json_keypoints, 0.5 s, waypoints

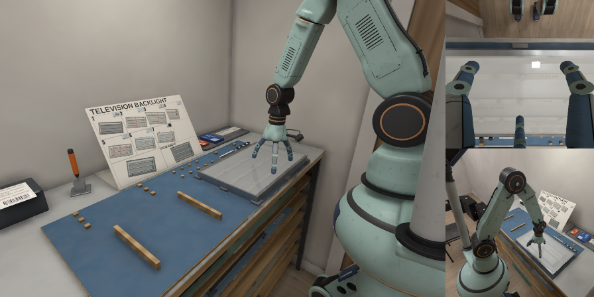R 341 -83 65, 0 0 -100, 50 86 0, 142, tips 0 -82 147, 70 41 147, -71 41 147. Base. Camera -8 674 440, 57 -73 -37, -78 -62 1
{"arm": {"points": [341.0, -83.3, 185.5, 300.6, -153.0, 65.1, 382.2, -13.0, 65.8], "thumb": [0.0, -81.5, 146.8], "index": [70.5, 40.7, 146.7], "middle": [-70.9, 41.1, 146.8]}, "base": [0.0, 0.0, 0.000]}

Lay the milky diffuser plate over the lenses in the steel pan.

{"arm": {"points": [332.5, -84.1, 165.8, 296.9, -153.9, 44.0, 378.4, -13.9, 47.7], "thumb": [0.0, -81.1, 147.2], "index": [70.3, 40.6, 146.6], "middle": [-70.8, 41.0, 146.8]}, "base": [-0.1, 0.1, 0.000]}
